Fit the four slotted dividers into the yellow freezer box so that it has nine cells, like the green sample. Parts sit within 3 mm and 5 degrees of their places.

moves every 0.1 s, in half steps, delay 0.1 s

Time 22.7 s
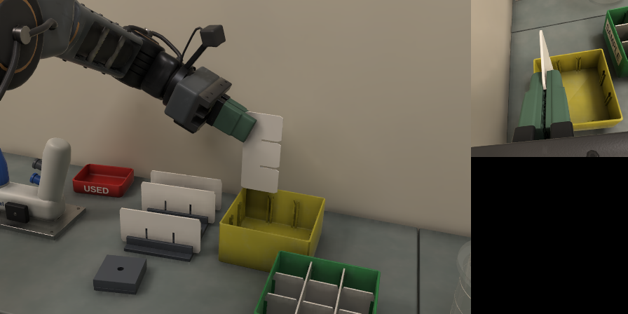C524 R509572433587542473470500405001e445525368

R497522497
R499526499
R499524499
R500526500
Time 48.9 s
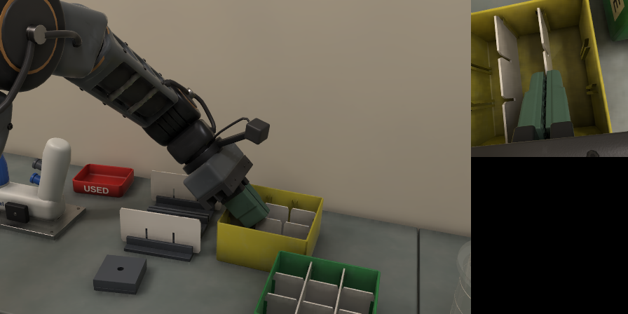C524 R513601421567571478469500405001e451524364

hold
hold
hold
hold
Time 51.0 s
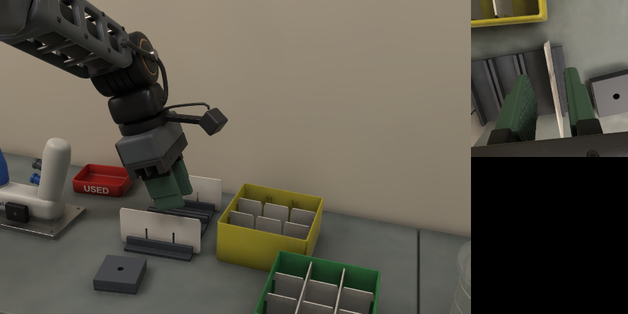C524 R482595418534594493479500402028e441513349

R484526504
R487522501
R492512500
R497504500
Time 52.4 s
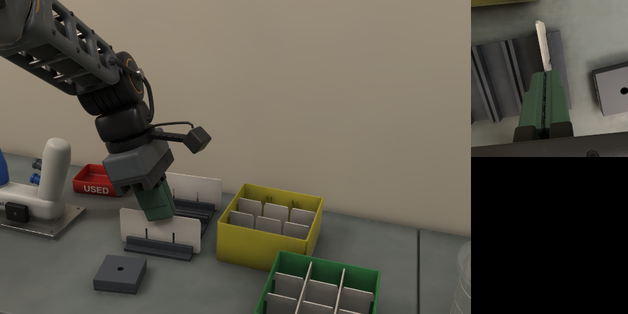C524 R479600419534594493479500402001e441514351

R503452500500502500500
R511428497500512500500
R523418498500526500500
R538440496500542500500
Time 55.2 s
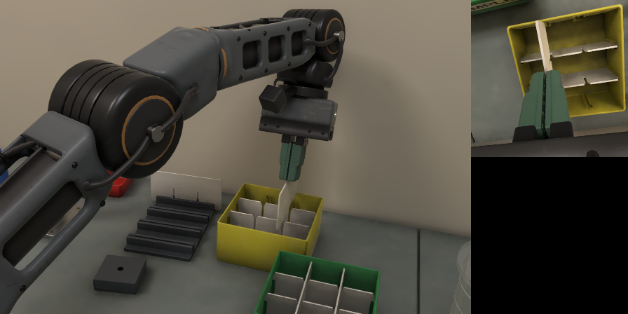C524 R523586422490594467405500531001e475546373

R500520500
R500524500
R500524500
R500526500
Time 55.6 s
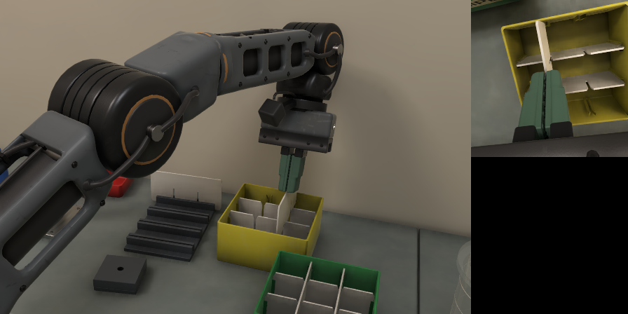C524 R523591422490594467405500531001e475546373

R500530500
R500532500
R500530500
R500524500
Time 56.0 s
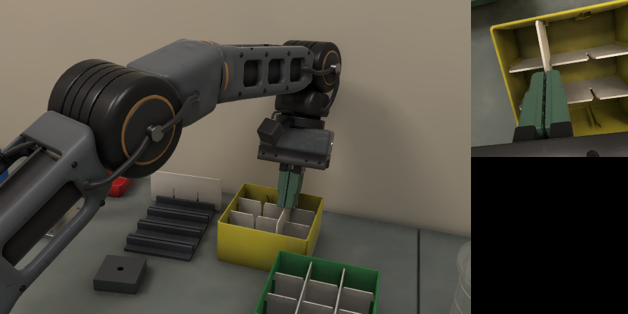C524 R523598422490594467405500531001e475546373

R500518500
R500510500
hold
hold
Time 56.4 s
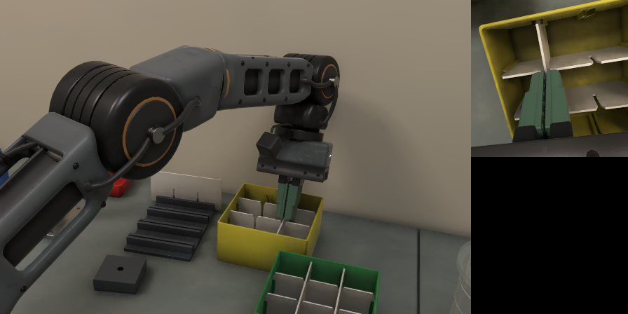C524 R523601422490594467405500531001e475546373

R500502500500500500519
hold
hold
hold
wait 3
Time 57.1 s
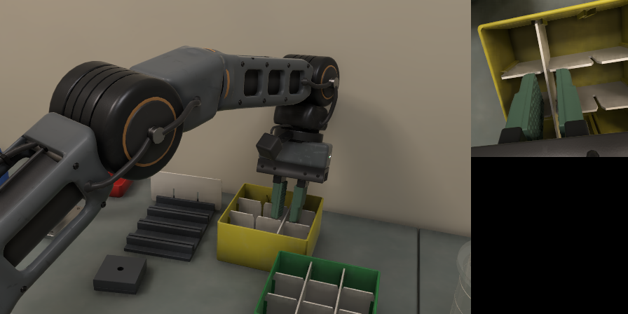C524 R523601422490594467405500531020e475546373

hold
R500490500500500500508
R496470501500502500500
R483462511500516500500
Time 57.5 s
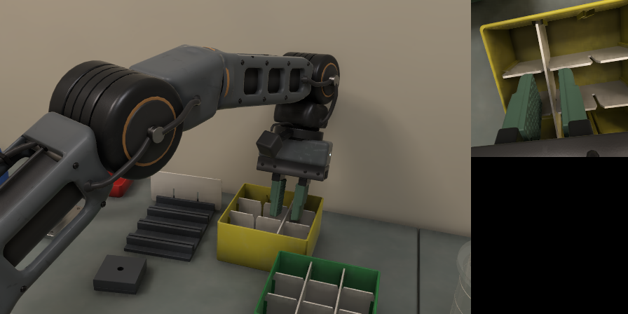C524 R523598422489594467405500532020e475546373

R460468525500536500500
R443480536500552500500
R436490540500558500500
R434496541500560500500
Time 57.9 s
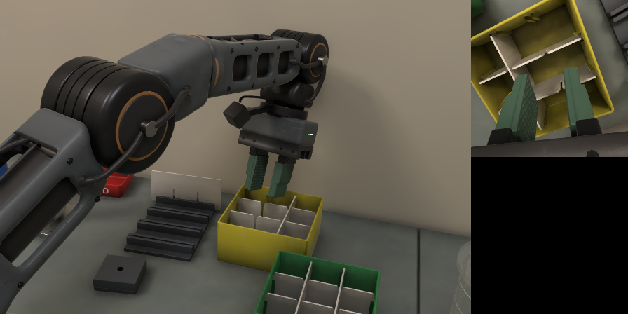C524 R511593429479594473422501562028e472545374

R433498543500562500500
R433496543500562500500
R434498544501562501500
R436498543503562500500
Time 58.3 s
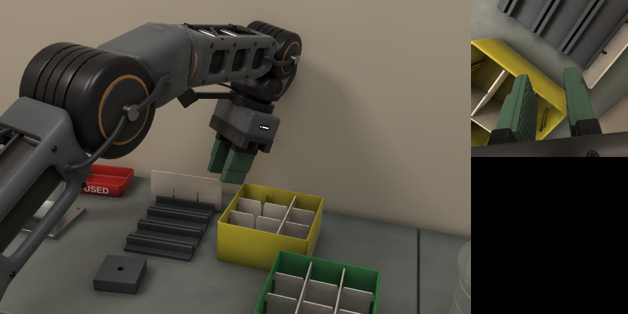C524 R497593439469594486459500591028e467541375

R436498543501562499500
R437496541500560500500
R440498541500558500500
R450498535500550500500
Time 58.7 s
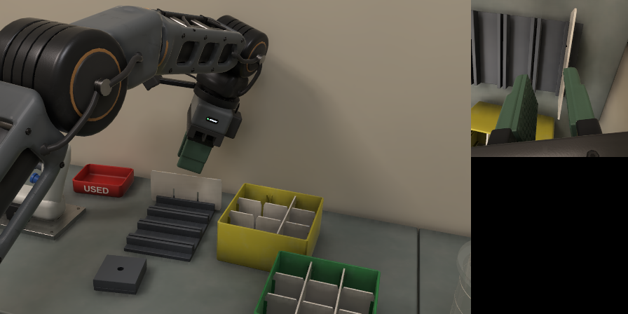C524 R483592448466594501504500600028e460535373

R466498525500536500500
R480498514501520501500
hold
hold
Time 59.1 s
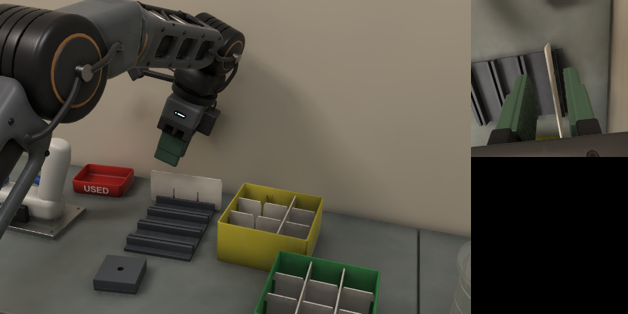C524 R477592452466594507521500598028e457533373

R501500501500500500500
hold
hold
R510510496
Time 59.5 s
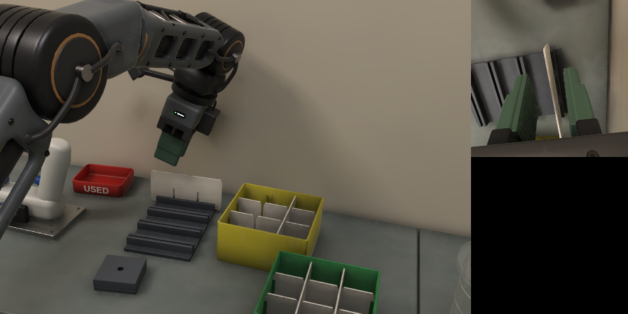C524 R477592452466594507521500598028e458534373

R518520493500500500488
R523526495
R520528495
R517528495
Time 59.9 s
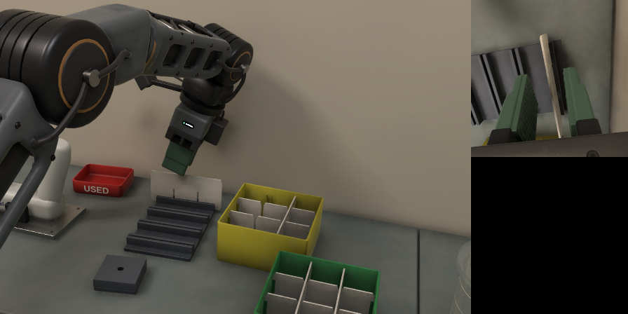C524 R482597451466594507522500598028e460535373

R514522497
R507512499
hold
hold
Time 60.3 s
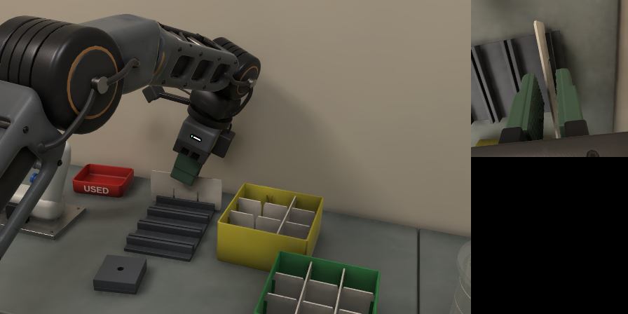C524 R483600450466594507522500598016e461536374

R500498500500500500484
hold
hold
hold
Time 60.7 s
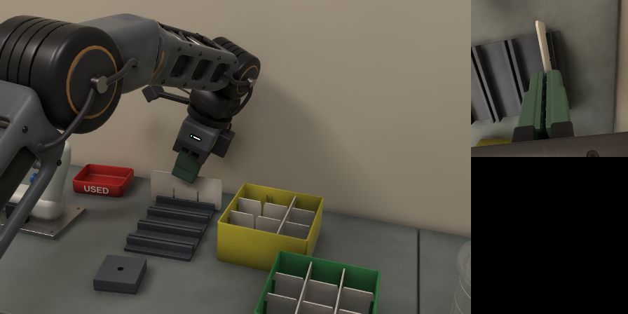C524 R483600450466594507522500598001e461536374

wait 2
R500478500
R501450499500498500500
R509424492500488500500
R517416480500474500500
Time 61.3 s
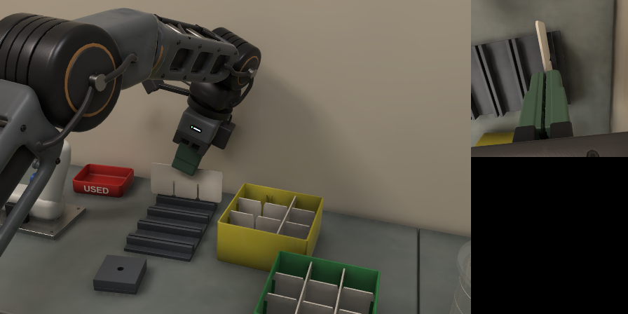C524 R484593450466594507520500598001e461535373

R529440467500456500500
R538470455500440500500
R542488451499434501500
R540490450499434501500
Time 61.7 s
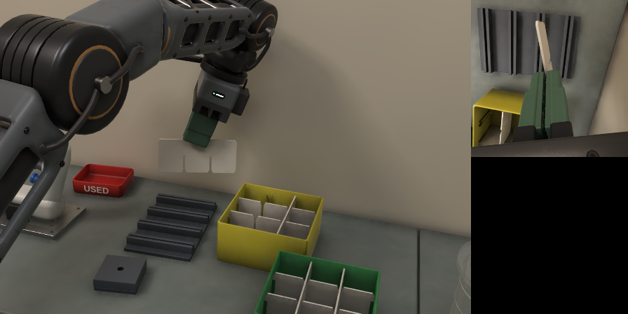C524 R491581442466594495483499599001e464537372

R542494451500434500500
R543498453500434500500
R542502451500436500500
R543506453500436500500
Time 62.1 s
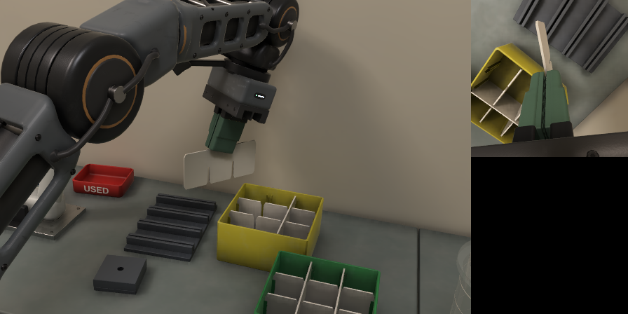C524 R500580431473594479438500578001e466537371

R543508453500434500500
R542510457499438499500
R533506465499452499500
R522504476500466500500
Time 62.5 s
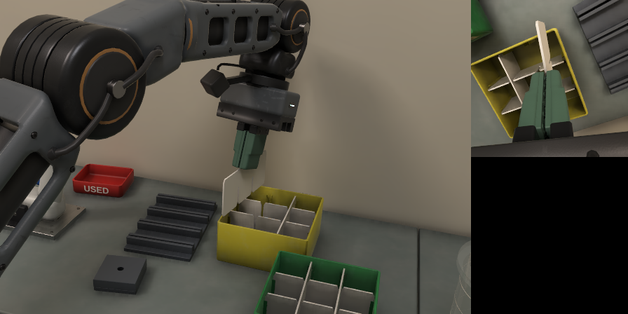C524 R509582421486594469409500542001e467534368

R510504487500482500500
hold
R500500500
hold
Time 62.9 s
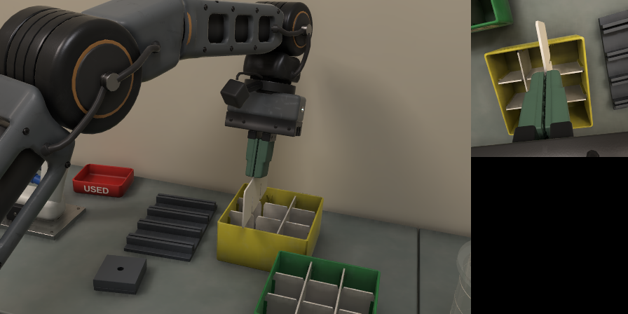C524 R511583419490594468405500531001e466533367

R500500503
R504504513
R508508523
R509510527
R508510526
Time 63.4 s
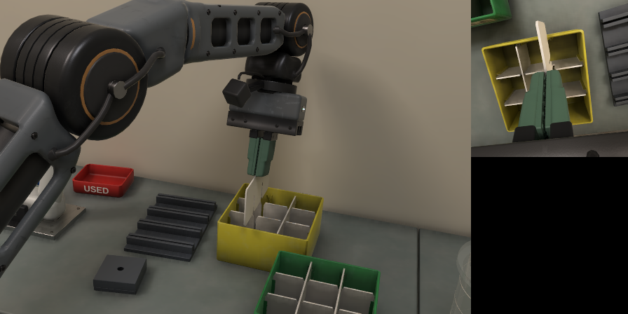C524 R512584422490594468405500531001e468538371

R504512516
R501516504
R500518500
R501520501
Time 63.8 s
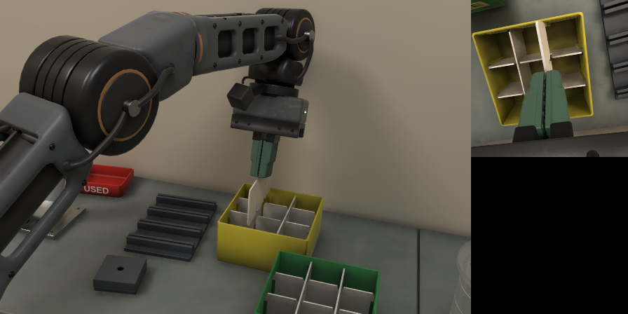C524 R513587425490594468405500531001e469540372

R500524500
R499524499
R500526500
R500530500
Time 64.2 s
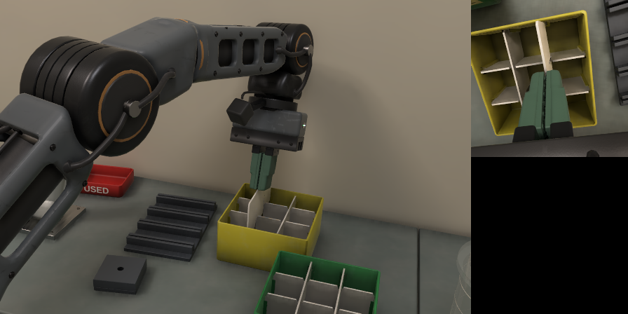C524 R513592425490594468405500531001e469541373

R500532500
R500530500
R500524500
R500518500
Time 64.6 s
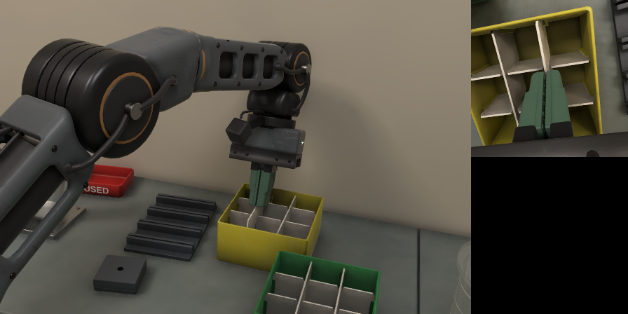C524 R513599425490594468405500531001e470541373

R500510500
hold
hold
R500500500500500500519
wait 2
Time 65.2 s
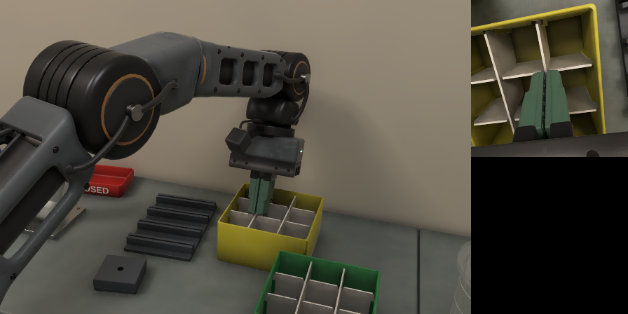C524 R513601425490594468405500531001e470542373

hold
hold
hold
hold
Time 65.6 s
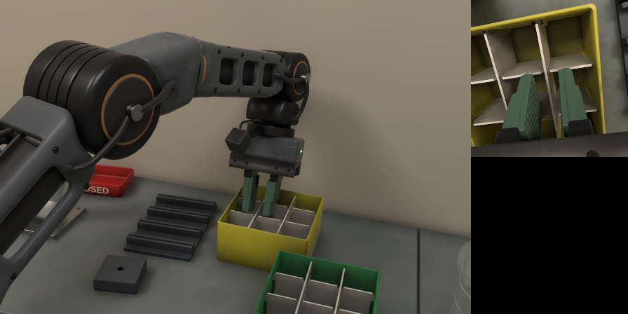C524 R513601425490594468405500531020e470542373

hold
R501490499500500500508
R501470499
R499448484504500499540
R498434460509500497540
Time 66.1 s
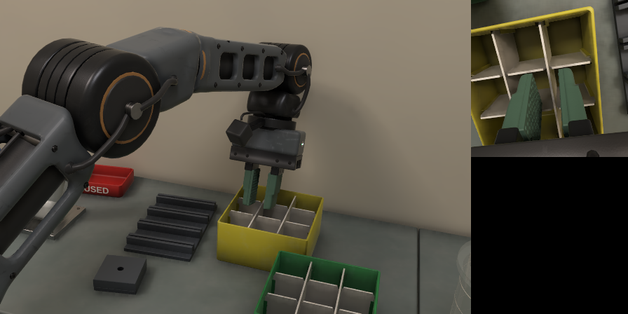C524 R513595424490594469405500531027e469539371

R498432438514500495540
R497442428517500495540
R497454433516500496540
R498466452513500496540
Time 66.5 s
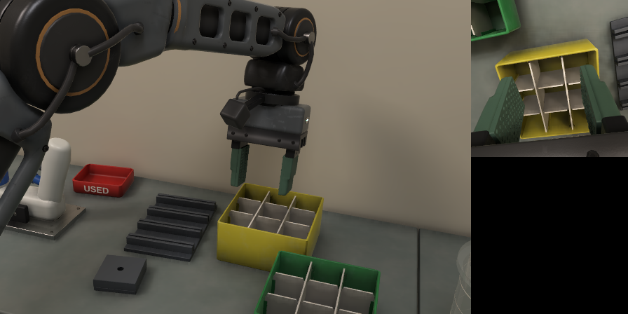C524 R512582409494598480405500531062e462522355

R499480473
R499492487503500500500
hold
hold
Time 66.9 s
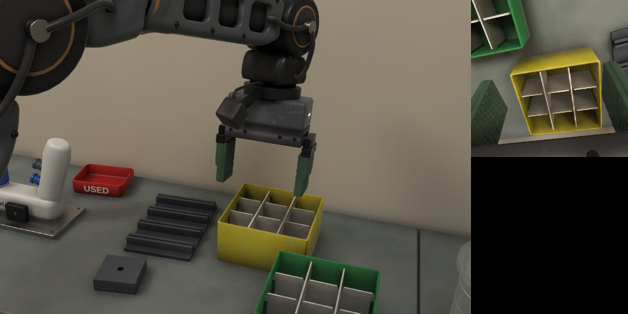C524 R512579406495599484405500531094e459519351

hold
hold
hold
hold
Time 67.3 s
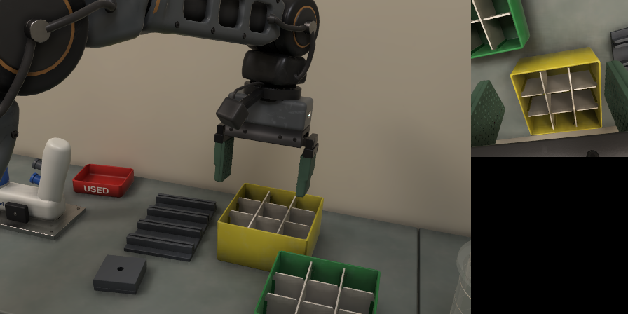C524 R512579406495599484405500531094e459519351

hold
hold
hold
hold
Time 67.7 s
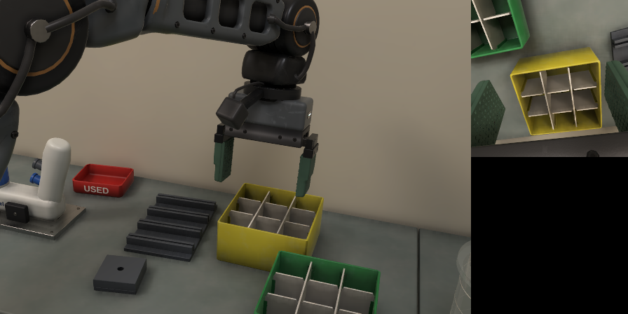C524 R512579406495599484405500531094e459519351

done
